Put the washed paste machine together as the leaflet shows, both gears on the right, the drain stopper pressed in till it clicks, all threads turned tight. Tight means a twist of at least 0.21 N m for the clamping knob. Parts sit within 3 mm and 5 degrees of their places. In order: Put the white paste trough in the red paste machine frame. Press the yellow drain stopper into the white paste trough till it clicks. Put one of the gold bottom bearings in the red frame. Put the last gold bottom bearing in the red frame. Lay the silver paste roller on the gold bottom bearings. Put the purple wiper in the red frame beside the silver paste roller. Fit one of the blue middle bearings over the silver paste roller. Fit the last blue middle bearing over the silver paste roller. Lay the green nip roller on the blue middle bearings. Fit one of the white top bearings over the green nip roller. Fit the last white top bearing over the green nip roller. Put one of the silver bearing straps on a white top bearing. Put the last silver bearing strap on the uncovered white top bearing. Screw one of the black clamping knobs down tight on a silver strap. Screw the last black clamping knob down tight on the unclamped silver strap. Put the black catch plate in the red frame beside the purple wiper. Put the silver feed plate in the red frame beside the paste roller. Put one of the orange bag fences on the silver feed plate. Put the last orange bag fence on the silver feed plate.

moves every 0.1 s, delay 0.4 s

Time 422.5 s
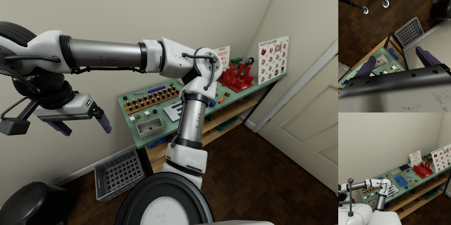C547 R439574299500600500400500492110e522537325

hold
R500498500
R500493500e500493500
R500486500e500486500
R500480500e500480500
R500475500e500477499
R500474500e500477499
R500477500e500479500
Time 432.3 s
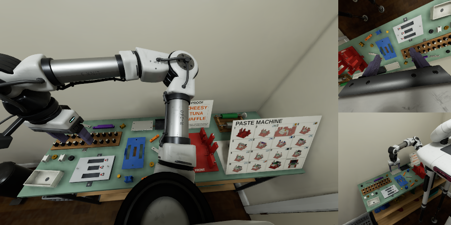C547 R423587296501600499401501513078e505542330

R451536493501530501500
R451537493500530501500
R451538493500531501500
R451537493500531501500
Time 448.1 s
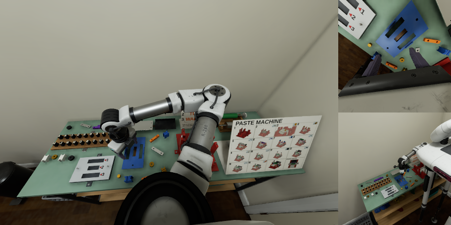C547 R451634308500600501549499587078e538566328

R492525488500503500500
R497520495
R499511499500500501500
hold
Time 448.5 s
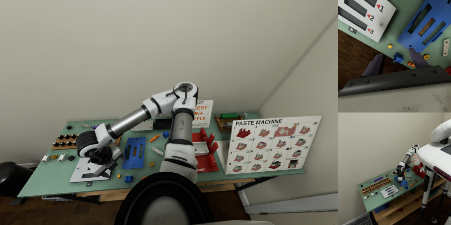C547 R438642291502600500564499577078e514570336

hold
hold
R502502501500500500460
R503504501500500500460
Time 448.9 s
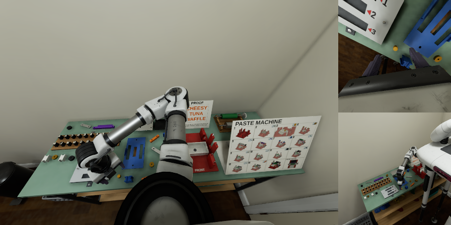C547 R436651288502600500566499575078e509575337

R503506500500500500460
R502508500
R501510500500500501460
R501511500500500501473
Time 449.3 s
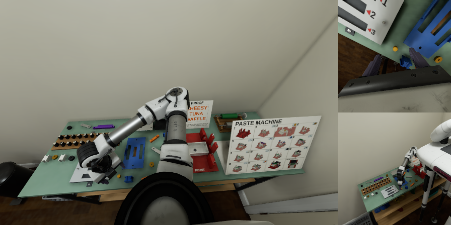C547 R436651288501600500566499575078e509575337

R501512500
R500512500
R500511500
R500510500
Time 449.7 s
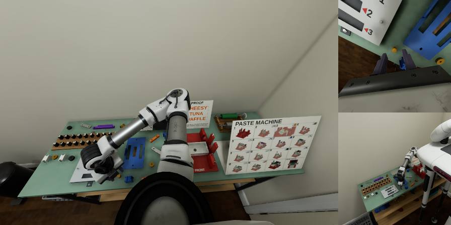C547 R437655288500600500566500575038e510577337

R500509500
R500508500
R499506500
R500505500
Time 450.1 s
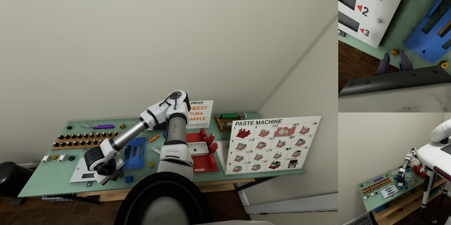C547 R437660288501600500566500575028e510580337

R500503500
hold
hold
hold
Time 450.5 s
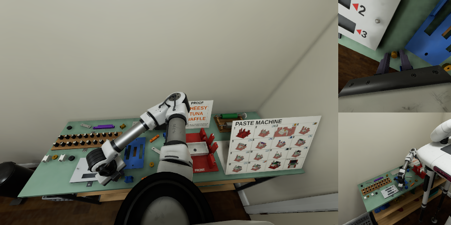C547 R437663288500600500566500575028e510582337

R500500500500500500472
hold
hold
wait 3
R500494500
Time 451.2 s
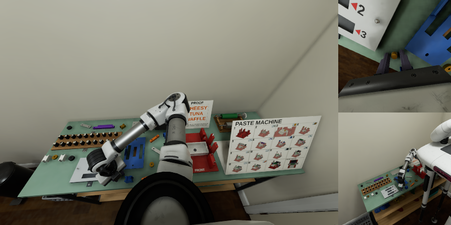C547 R437663288500600500566500575028e509582337

R500485501
R503473504500501500500
R507462510500502500500
R515457519500504500500
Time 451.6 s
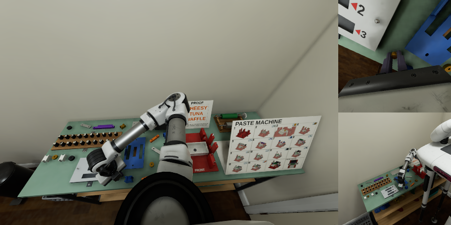C547 R437663288501600500566500575014e509582337

R523459529500507500500
R528465538500509500500
R532473543500510500500e559487477
R534480546500511500500
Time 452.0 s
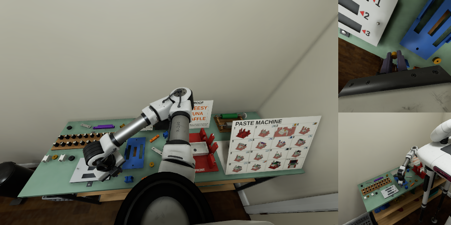C547 R439651291500600500567500574014e513576336

R536485548500512500500
R538487547500511499500
R542489543500511499500
R546488537501511500500
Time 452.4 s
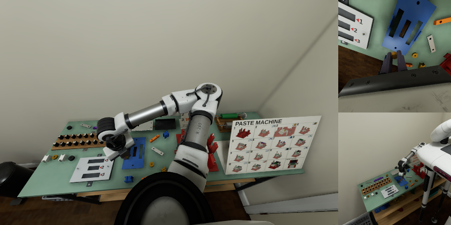C547 R451637307500600500576500565014e535566329

R550488531501511500500
R554487523500511500500
R556488515500512500500
R558488506500511500500e535499450
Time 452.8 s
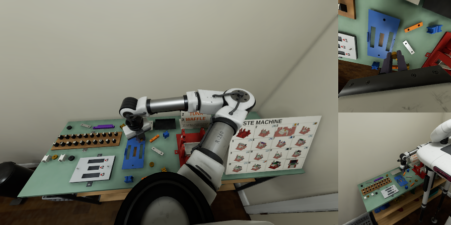C547 R468632325500600499586500552014e555564317

R559488498500511499500e533500446
R559490491500511499500
R559492487500511499500
R557498485500511500500
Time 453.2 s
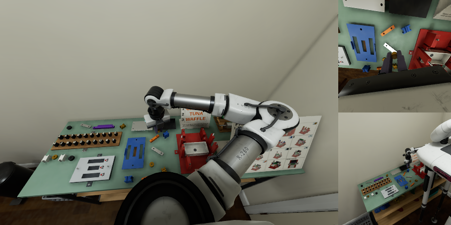C547 R490626333499600500593501537014e571562300

R556507484500511500500
R552521484500511500500
R544534487500511500500
R533544491500510500500
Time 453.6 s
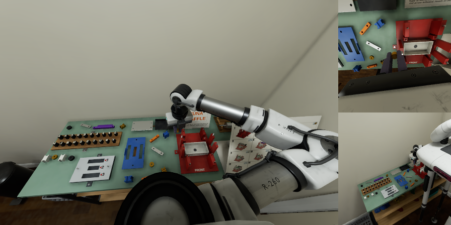C547 R515622330499600500598501522014e583562276

R522550495500508499500
R512548497500505499500e501526495
R505541498500503500500
R502532499
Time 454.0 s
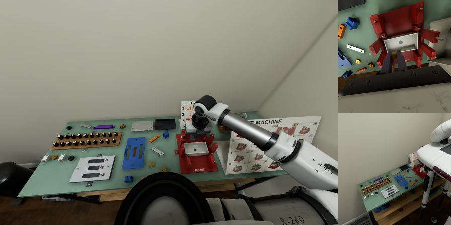C547 R534632324498600501600502506014e589567253

R501524500
R500514500
R499506500
hold
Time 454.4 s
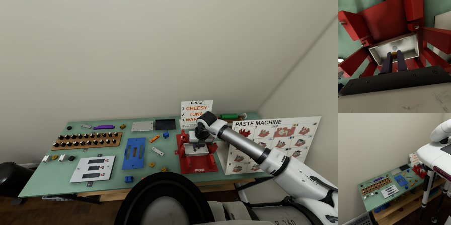C547 R539652322499600500600501499014e589578248

hold
hold
R500501500500500499500
R500503500499500499500
